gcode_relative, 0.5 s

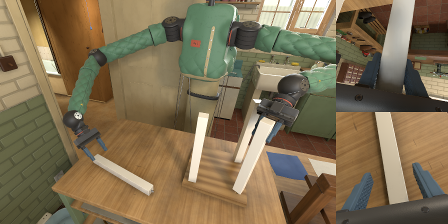R 844 -290 78, 6 64 -77, 100 -9 0, 66. L 721 373 353, 71 -30 -64, 39 92 0, 36. Camera 1242 252 700, -78 -34 -53, -41 91 3

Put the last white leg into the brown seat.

T1 G91 G1 X0.1 Y4.5 Z-15.6
T2 G91 G1 X-0.1 Y0.2 Z0.0 A0.0 B0.0 C0.0 S0.4
